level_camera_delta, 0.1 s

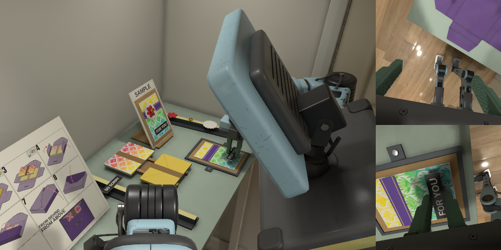R 205 755 1059, -1 100 0, 90 1 -43, 21. L -26 587 383, 0 100 0, 15 0 99, 110. Base. Camera 795, 3 53 85, 100 -6 0

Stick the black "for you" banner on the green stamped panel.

R500505500500500500498 L500500500 B500500500
